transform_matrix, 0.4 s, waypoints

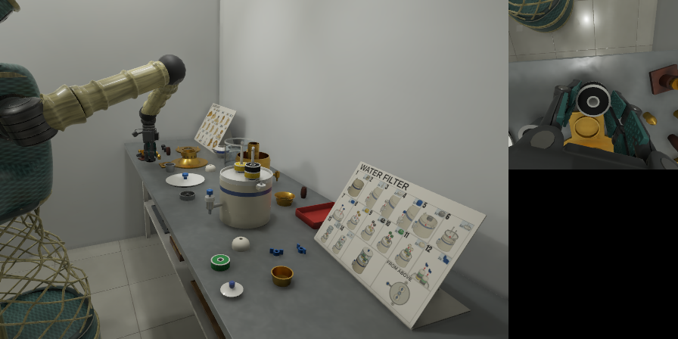R 730 61 56, 0 0 -100, 75 66 0, 51. Base. Camera -369 -1371 557, 79 54 -31, 57 -82 4
matrix: -0.660 0.751 0.002 0.730 0.751 0.660 0.002 0.061 0.000 0.003 -1.000 0.056; gripper: 0.051
base: 0.000 0.000 0.000

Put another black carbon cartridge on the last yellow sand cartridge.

matrix: -0.660 0.751 0.001 0.755 0.751 0.660 0.001 -0.004 0.000 0.002 -1.000 0.184; gripper: 0.042
